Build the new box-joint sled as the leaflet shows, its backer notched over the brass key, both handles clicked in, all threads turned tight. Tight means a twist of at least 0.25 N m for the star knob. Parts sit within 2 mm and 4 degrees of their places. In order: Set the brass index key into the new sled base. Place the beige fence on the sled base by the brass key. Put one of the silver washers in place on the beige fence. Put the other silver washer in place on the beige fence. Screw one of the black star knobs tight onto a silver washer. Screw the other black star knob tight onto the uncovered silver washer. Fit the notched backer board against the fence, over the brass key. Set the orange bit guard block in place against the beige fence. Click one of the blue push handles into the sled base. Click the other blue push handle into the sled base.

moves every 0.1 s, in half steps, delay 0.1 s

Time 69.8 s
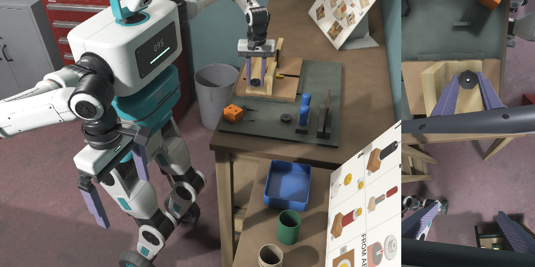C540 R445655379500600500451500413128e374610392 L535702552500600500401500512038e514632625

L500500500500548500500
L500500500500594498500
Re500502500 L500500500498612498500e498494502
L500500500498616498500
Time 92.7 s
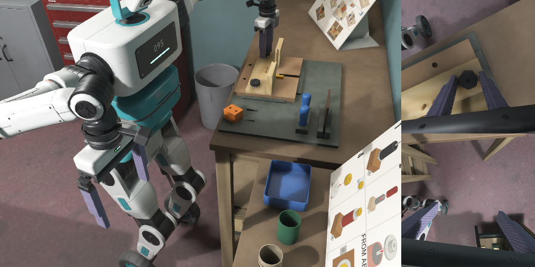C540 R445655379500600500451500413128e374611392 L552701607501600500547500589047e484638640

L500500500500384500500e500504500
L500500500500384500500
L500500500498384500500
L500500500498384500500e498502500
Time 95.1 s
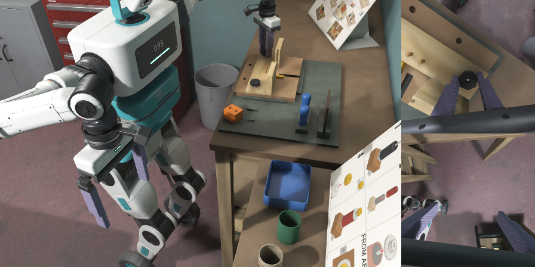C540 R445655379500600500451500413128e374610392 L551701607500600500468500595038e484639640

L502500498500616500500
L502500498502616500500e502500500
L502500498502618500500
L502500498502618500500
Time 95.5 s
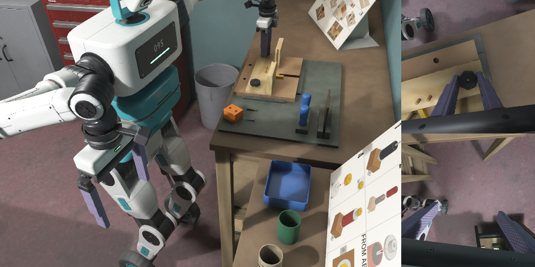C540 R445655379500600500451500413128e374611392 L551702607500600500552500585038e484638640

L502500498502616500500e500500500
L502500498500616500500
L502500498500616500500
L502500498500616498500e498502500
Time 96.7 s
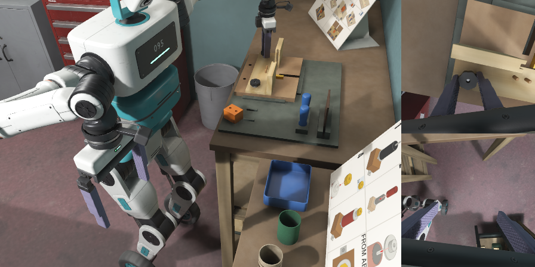C540 R445655379500600500451500413128e374610392 L551702607501600500496500400038e484638640

L500500498500524500500
hold
hold
L500500498500496500510
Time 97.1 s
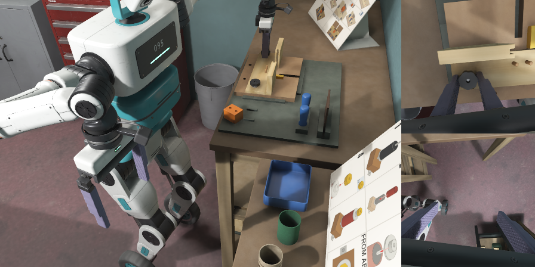C540 R445655379500600500451500413128e374610392 L551702607501600500476500403038e484637640

L500500498500486500500
L500500498500448500500
L500500498500406500500e500504500
L500500498500386500500
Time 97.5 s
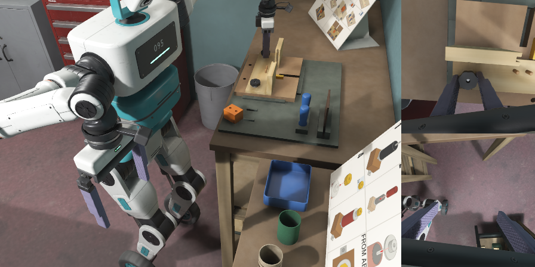C540 R445655379500600500451500413128e374610392 L551702607501600500502500400043e484637640

L500500500500382500500
L500500502500382500500e498504500
L500500502500384500500
L500500500500384500500
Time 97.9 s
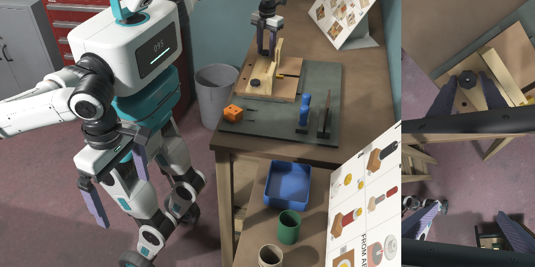C540 R445655379500600500451500413128e374610392 L552702607500600500579500438048e484638640

L500502500500384500500e500502500
L500500500500384500500
L500500500500384500500e498506500
L500500500500384500500
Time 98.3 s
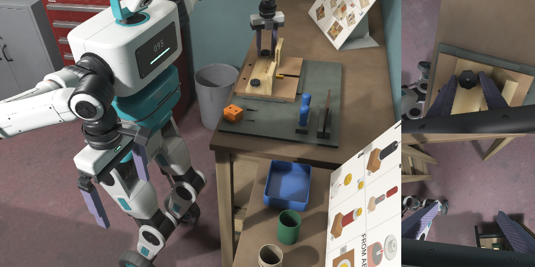C540 R445655379500600500451500413128e374611392 L551702607500600500598500521048e484638640

L500500500500384498500
L500500500500384498500e498502500
L500500500498384500500
L500500500498384500500
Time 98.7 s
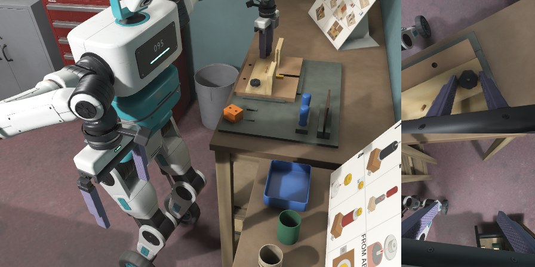C540 R445655379500600500451500413128e374611392 L551702607501600500547499588048e484638640

L500500500500384500500e498506500
L500500500500384500500
L500500500498384500500
L500500500498384500500e498504500
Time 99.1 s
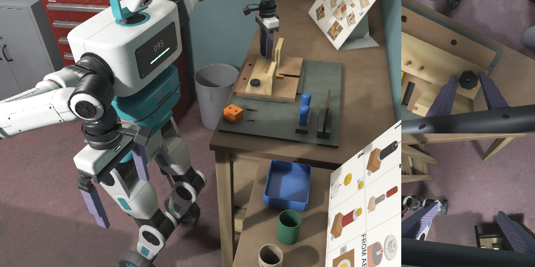C540 R445655379500600500451500413128e374610392 L551702607500600500462500592048e484639640

L500500500500384500500
L500500500500384500500
L500500500500384500500e500502500
L500500500500384498500
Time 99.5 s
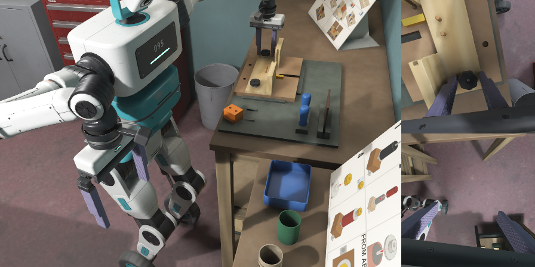C540 R445655379500600500451500413128e374611392 L551702607500600500404500530048e484639640

L500500500500384498481
L500500500500384500500e498506500
L502500500498392500500
L502500500500434500500
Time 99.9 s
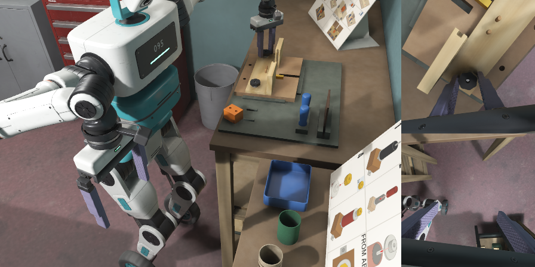C540 R445655378500600500451500413128e374611392 L551702607500600500416501446037e484640640

L500500500500488500500
L500500500500548500500
L500500500500594500500
L500500500500612500500e498502500
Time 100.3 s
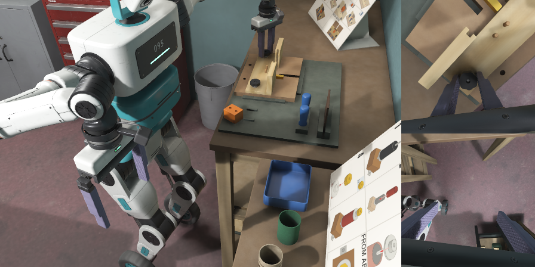C540 R445655379500600500451500413128e374611392 L551702607500600500412501452037e484639640

L500500500500616500500
L500500500500616500500
L502500500502616500500e500500500
L502500500502616500500
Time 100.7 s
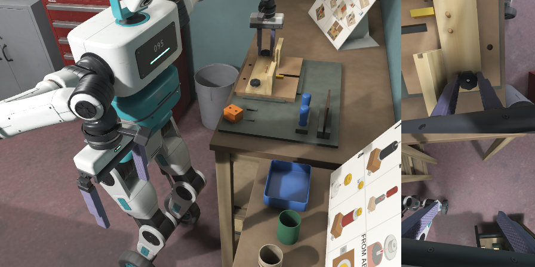C540 R445655379500600500451500413128e374611392 L551702607501600500407501536037e484639640

L502500500500616500500
L502500500502618500500e500502500
L502500500502618500500
L502500500502616500500
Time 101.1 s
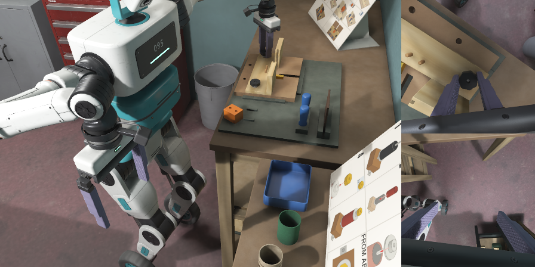C540 R445655379500600500451500413128e374611392 L551702607501600500469500595037e483639640

L502500500502616500500e502496500
L502500500502616500500
L502500498502616500500e502500500
L502500498502618500500
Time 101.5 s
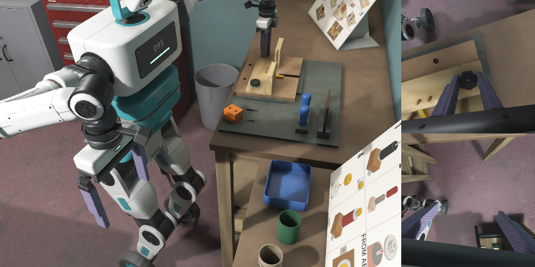C540 R445655379500600500451500413128e374610392 L551702607500600499553500585037e483638640

L502500498502618500500
L502500498502616500500e500504500
L502500498502616498500
L502500498502618498500
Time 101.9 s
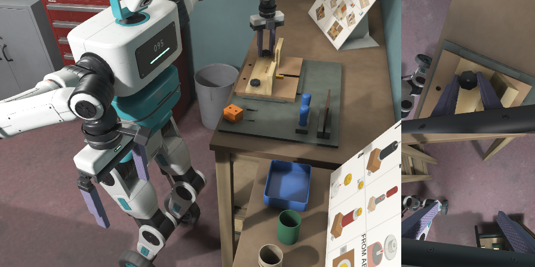C540 R445655379500600500451500413128e374610392 L551702607500600500599500514037e484638640

L502500498502618498500
L501500496500616498500e498500500
L501500496500616500500
L500500498500616500500e498504500
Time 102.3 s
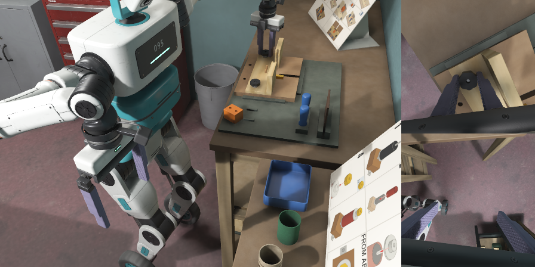C540 R445655379500600500451500413128e374610392 L551702607500600500574500433037e484638640

L500500498500618500500
L500500498500618500500
L500500498500608500500e498502500
L500500498500568500500
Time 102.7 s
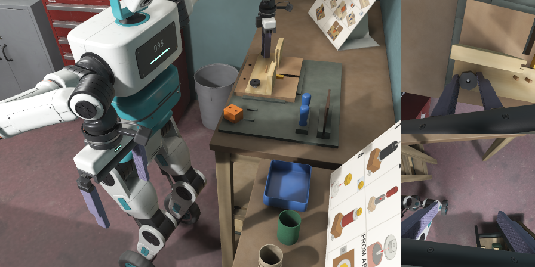C540 R445655379500600500451500413128e374611392 L552702607500600500495500400037e484637640

hold
hold
hold
L500500498500498500511
L500500498500488500500
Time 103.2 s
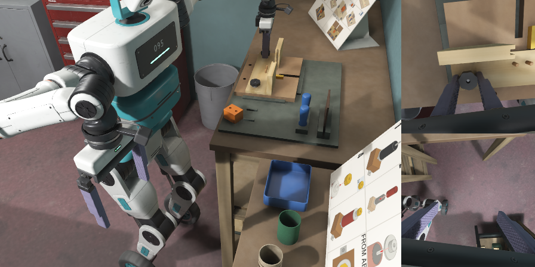C540 R445655379500600500451500413128e374610392 L552702607500600500476500403037e484638640

L500500498500448500500
L500500498500406500500
L500500500500386500500e498504500
L500500502500382498500
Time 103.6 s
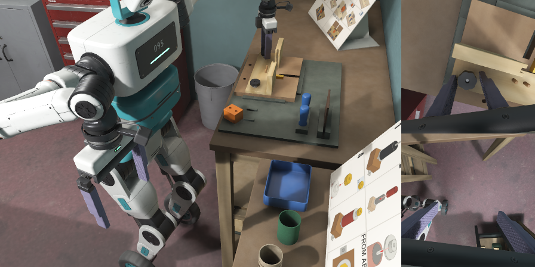C540 R445655378500600500451500413128e374611392 L551702607500600500523500403048e484637640

L500500502500384500500
L500500500500384500500e500502500
L500500500500384500500
L498500500500384500500
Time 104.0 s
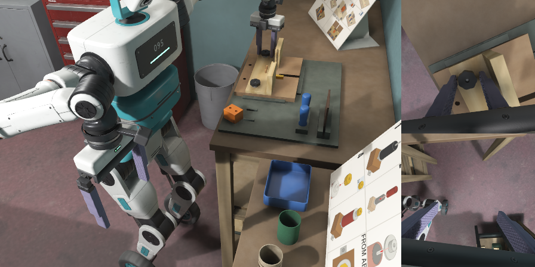C540 R445655378500600500451500413128e374610392 L552702607500600500590500456048e484638640

L500500500500384500500e500504500
L500500500500384500500
L500500502498384500500
L500500500498384500500e498502500
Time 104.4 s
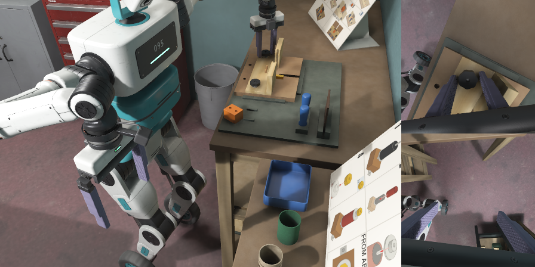C540 R445655379500600500451500413128e374611392 L551702607500600500591500541048e484638640

L500500500500384500500
L500500500500384500500
L500500500500384500500e500502500
L500500500500384500500
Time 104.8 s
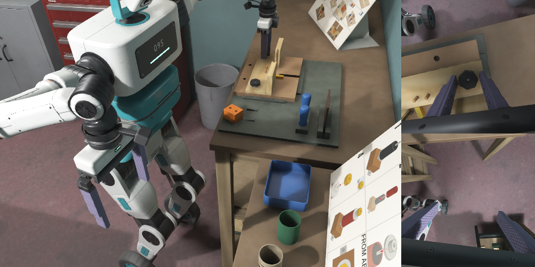C540 R445655378500600500451500413128e374610392 L551702607500600500526500596048e484638640

L500500500500384500500e498506500
L500500500500384500500
L500500500500384498500
L500500500500384498500e496506501
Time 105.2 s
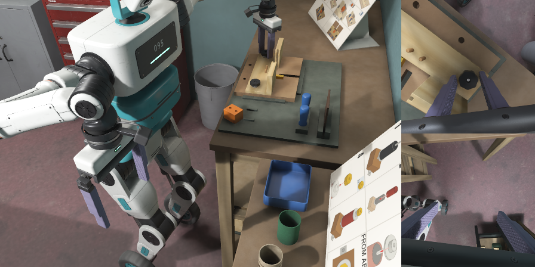C540 R445655379500600500451500413128e374610392 L551702607500600500443500582048e484639640

L500500500498384500500
L500500500498384500500
L500500500500384500500e500502500
L500500498500384500481
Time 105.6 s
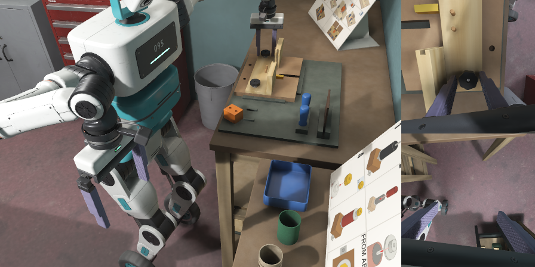C540 R445655379500600500451500413128e374611392 L551702607500600500400500508048e484639640

L502500500500384498500
L500500500500392498500e496504501
L500500500500434500500
L500500500500488500500
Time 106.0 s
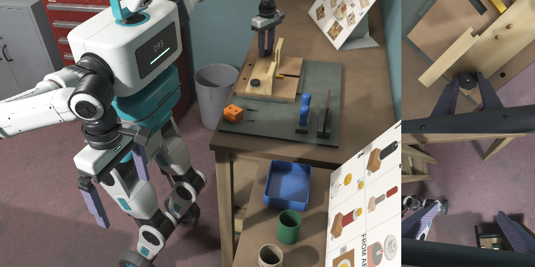C540 R445655379500600500451500413128e374611392 L552702607501600501425501434037e484639640

L500500500500548500500
L500500500500594500500
L500500500500612500500e498500500
L500500500500616500500
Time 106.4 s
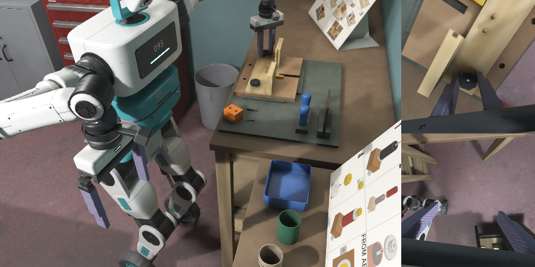C540 R445655379500600500451500413128e374611392 L551702607501600500404501472037e484639640

L500500500500616500500e500500500
L500500500500616500500
L502500500502616500500e500500500
L502500500502616500500
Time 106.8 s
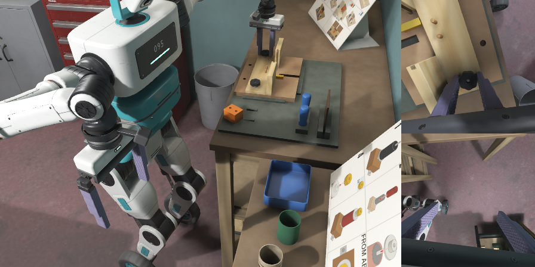C540 R445655379500600500451500413128e374611392 L551702607501600500417501556037e483639640

L502500500502616502500e504500499
L502500500502618502500
L502500500502618500500
L502500500502616500500e500500500
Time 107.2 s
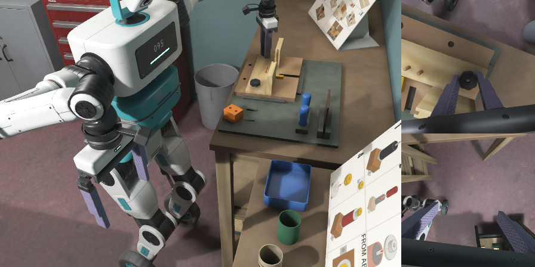C540 R445655379500600500451500413128e374611392 L551702607500600500490500600037e484639640

L502500500502616500500
L502502498502616500500
L502502498502616500500e502500500
L502502498502618500500
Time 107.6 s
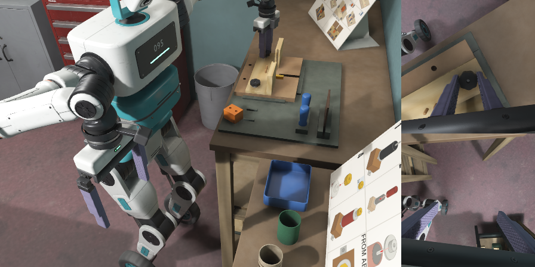C540 R445655379500600500451500413128e374610392 L551702607500600500570500571037e483638640

L502502498502618500500
L502502498500616500500e500500500
L502502498500616500500
L501502496500618500500
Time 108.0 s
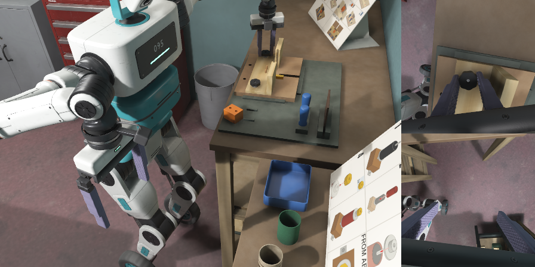C540 R445655379500600500451500413128e374611392 L551702607500600500600500492037e484638640

L501502496500618500500e500502500
L499502496500616500500
L500502498500616500500
L500502498500618500500e498500500
